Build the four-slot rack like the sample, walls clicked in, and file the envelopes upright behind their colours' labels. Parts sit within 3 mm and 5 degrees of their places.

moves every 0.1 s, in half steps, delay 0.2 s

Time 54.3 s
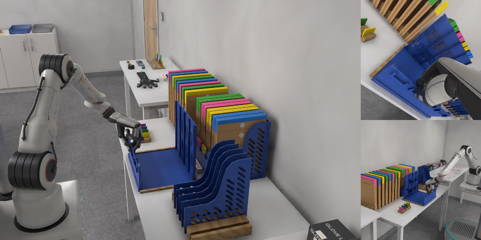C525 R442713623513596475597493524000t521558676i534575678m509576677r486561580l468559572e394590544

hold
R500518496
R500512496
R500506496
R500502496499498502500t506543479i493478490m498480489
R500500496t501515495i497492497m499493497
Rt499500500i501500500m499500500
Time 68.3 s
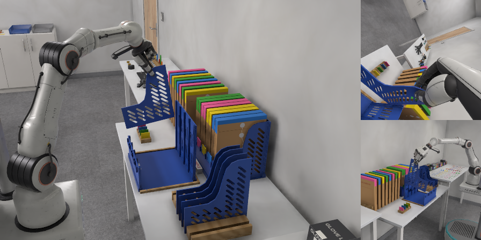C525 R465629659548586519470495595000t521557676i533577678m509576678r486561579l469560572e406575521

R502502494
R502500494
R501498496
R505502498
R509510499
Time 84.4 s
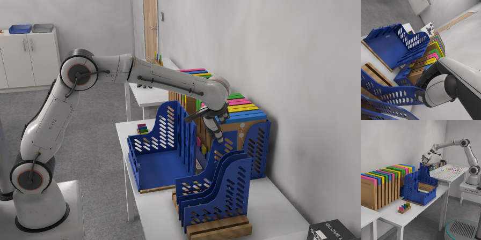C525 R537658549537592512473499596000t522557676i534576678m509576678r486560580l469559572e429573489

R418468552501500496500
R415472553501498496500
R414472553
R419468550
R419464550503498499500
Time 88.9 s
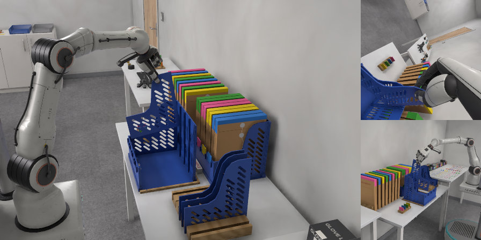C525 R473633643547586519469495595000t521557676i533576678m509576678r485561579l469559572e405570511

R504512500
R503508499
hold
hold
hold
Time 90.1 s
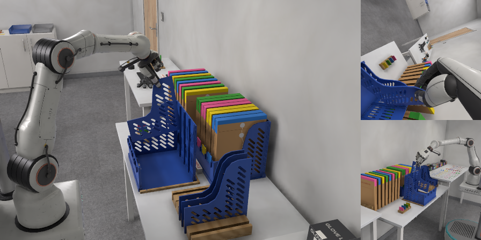C525 R474638643547586520469496595000t521557676i533576678m509576678r485561579l469559572e406570511

hold
hold
hold
R508506497500500504500
R519518496501500509500
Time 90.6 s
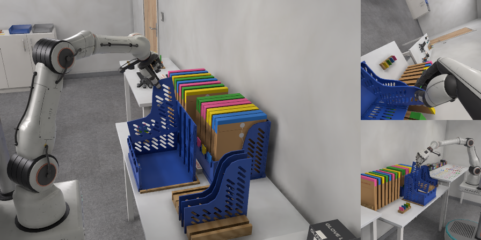C525 R474639643547586519469496595000t521557676i533576678m509576678r485561579l469559572e406570511

R532526501499500515500
R536528507495500518500
R538534508495500518500
R529538507497500514500
R518552503499500508500
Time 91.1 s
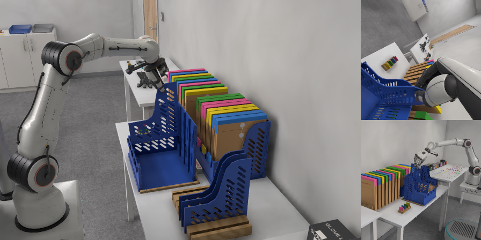C525 R480644644538591518469494595000t521557676i533576678m509576678r485561579l469559572e412574516

R508566501
R503576497500500500500
R500576496
R501568496t501518494
R501550498
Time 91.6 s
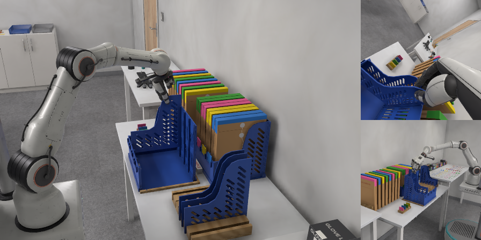C525 R484661645532594516470494595000t521557676i533576678m509576678r485561579l469559572e419580522

R499528497
R501514496
R501504496
hold
hold
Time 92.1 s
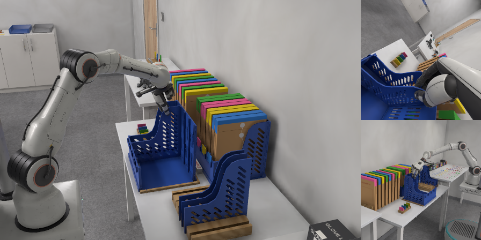C525 R484674645532594516470494595000t521556676i533576678m509576678r485561579l469559572e420582525

R501498498t501513495i499492497m500493497
Rt500505499i500497499m500498499
Rt500499500i500501500m500501500l500500501
Rt500499500i499502500l500500501
Rt500499500i499502500m500502500l501500500
Rt500498500i500502500m500502500l501500500
Rt500494500i500505500m500506500r500499502l501499501
Rr500500505l500500504
Rt500497500r500498505l501498507
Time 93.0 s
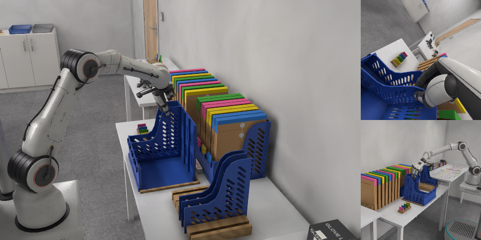C525 R484674645532593516470494595004t521554677i533579678m509579678r485561579l469559572e420582525

Rr500497509l501499504
Rl501498506
Rr500501505l501498504
Ri501501500r500500503l501498504
Rr500500503l501500502
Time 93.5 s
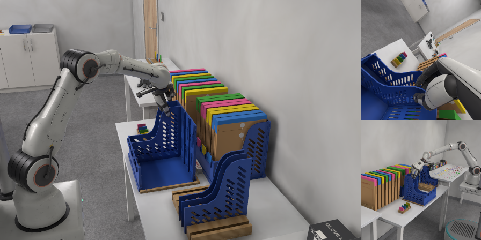C525 R484674645532593516470494595013t521549677i533583678m509584678r486557589l469557580e420582525

Rr500499502l501500502
R497494497
R493484495
R490470492
R485456488
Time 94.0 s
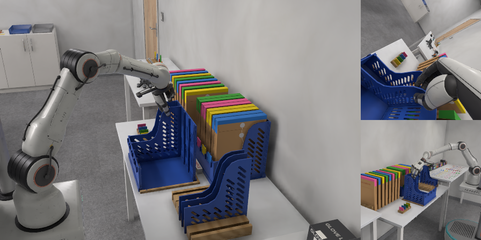C525 R484674645532593516470494595014t521549677i534584678m509584678r486557594l470555584e420582525

R485448484
R498456467
R515468448
R531478429
R541480415497500501500
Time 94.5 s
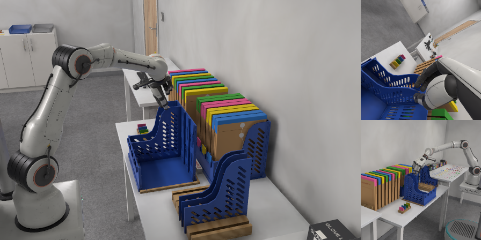C525 R482663639532593516470494595014t521549677i534584678m509584678r486557594l470555584e416577519

R546486408
R547490409t500499500
R550494408
R550496408496502500500
R550496408
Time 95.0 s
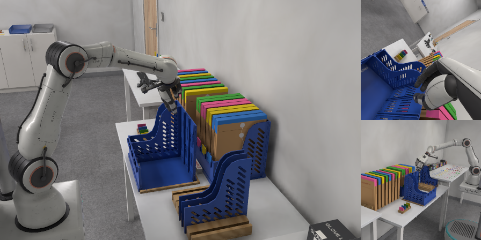C525 R494659616532593516469494595014t521549677i534584678m509584678r486557594l470555584e416572508

R550496408
R550496408496500499500
R551498406496502499500
R548500407
R549500405498502499500m500501500
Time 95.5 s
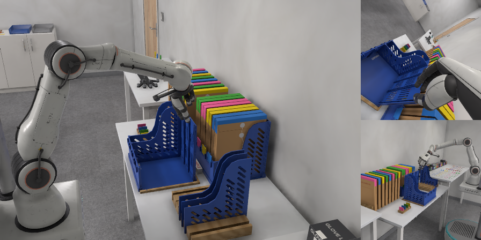C525 R508658592533593515470496595015t521548677i534584678m509584678r486557594l470555584e417570499

R548498407
R548500407496502499500
R551502406497502497500
R548502407
R549504405498502499500
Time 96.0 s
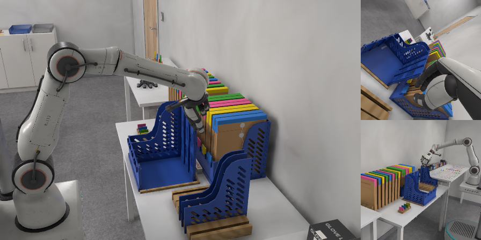C525 R522659566534593513471497596015t521548677i534584678m509585678r486557594l470555584e420570493

R549506412499502497500
R546510417499502497500
R542514424
R531514446498502499500
R521512467
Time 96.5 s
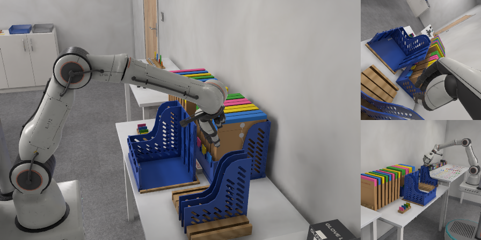C525 R535661542535593513472497596015t521548677i534584678m509585678r486557594l470555584e427572487

R508504486
R501500496
R498498499
R498498499
R498498499501500498500
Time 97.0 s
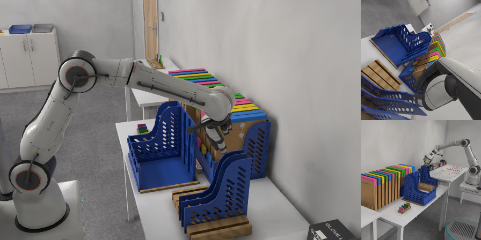C525 R539663536536593513473497596015t521548677i534584678m509585678r486557594l470555584e431574485

hold
R500502500
R502508501
R506516502
R510522502
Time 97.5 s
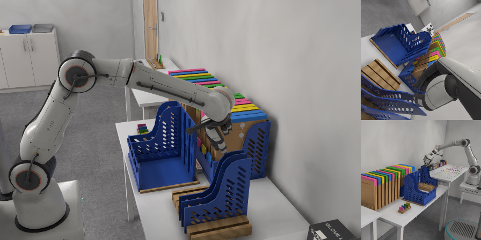C525 R539664536536592513473497596015t521548677i534584678m509585678r486557594l470555584e431574485

R510526502
R509528504
R507524503
R507522503
R504514500
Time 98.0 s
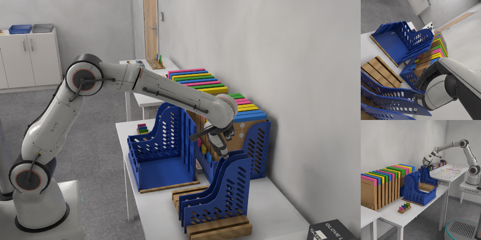C525 R542671537536592513473497596015t521548677i534584678m509585678r486557594l470555584e435577486

R501506498
hold
R498498499
Rt500505500i500494500m500495500
hold
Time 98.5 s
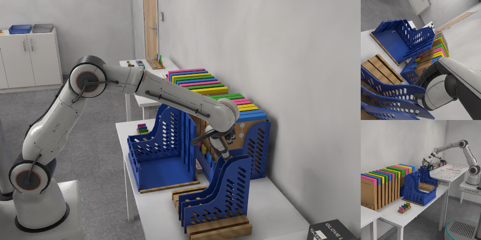C525 R543674537536592513473497596015t521548677i534584678m509585678r486557594l470555584e437578486

Rt500505500i499494500m500495500
Rt500505500i499494500m500495500
Rt500505500i500494500m500495500
Rt499500500i500498500m500494500
Rt500507497i499496498m500497498r500500499l500500499
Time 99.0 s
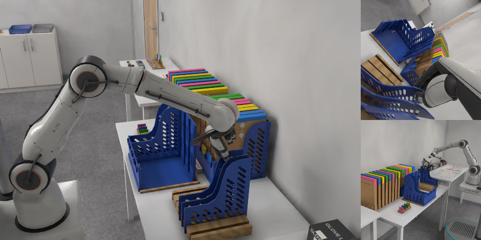C525 R544674537536592513473497596002t522554677i534577679m509578678r486557594l470555584e437578486

Rt501516494i498493496m499495496r500500496l500501497
Rt502522492i498490496m499494495l501501496
Rm499493496r500500496l501501496
Rt502519493m500492496r500500496l501501496
Rr500501496
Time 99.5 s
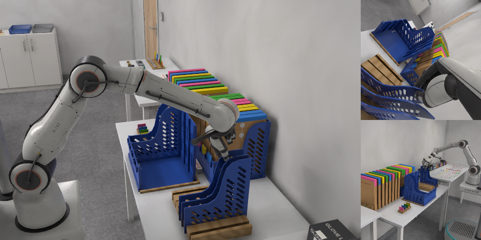C525 R544674537536592513473497596000t521556676i534575678m508576677r486557590l470556581e437578486

Ri497490496r500501496l501501497
Rr500501496l500501497
hold
Rr500501496l500501497
hold
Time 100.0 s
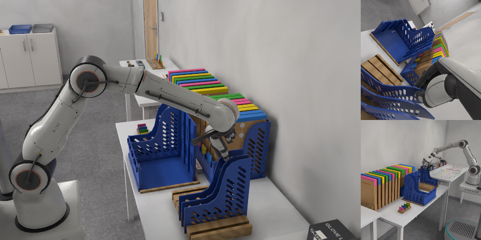C525 R544674537536592513473497596000t521556676i534575678m509576677r486558584l470558575e437578486

R497498501
Rr499502498l500501499
hold
hold
R497486497
R497474497
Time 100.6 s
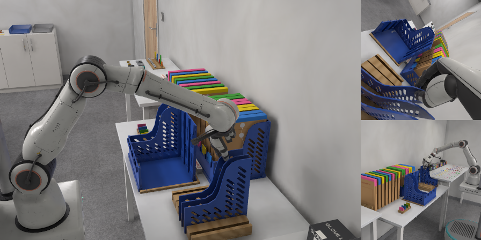C525 R543674538536592513473497596000t521556676i534575678m509576677r486560580l469560572e437578486

R496456499
R493444502498500499500
R486432510
R474430518501500498500
R458436531
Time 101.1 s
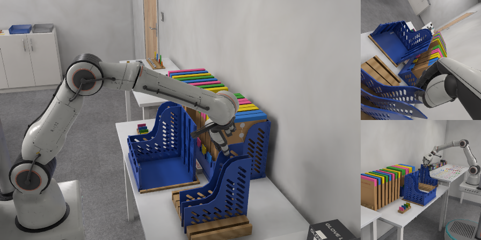C525 R543666538537592513473498596000t521556676i534575678m509576677r486560580l469560572e434576486

R443446543501500498500
R431458553501500498500
R424466559503500497500
R418470563
R416470562501500498500
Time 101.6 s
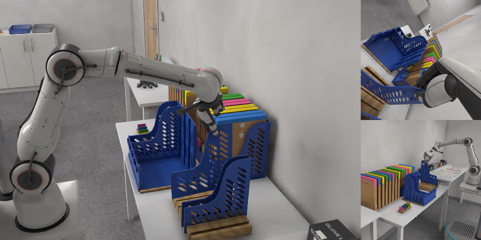C525 R531650548539591513473498596000t521556676i534575678m509576677r485560580l469560572e420569487

R416468562501498498500
R418464559503498499500
R420462557503498499500
R423464556503498499500
R423468561
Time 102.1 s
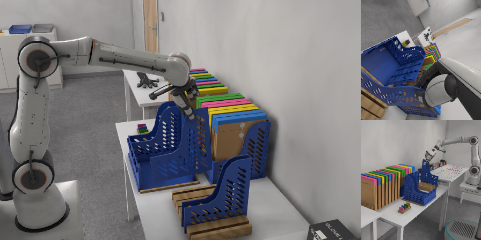C525 R509642566542590514473498596000t521556676i534575678m509576677r485560580l469560572e402564486

R426474564503498499500
R429476569
R431476574503498497500
R438472584t503519494i497489496m499493497
R446472586506498496500
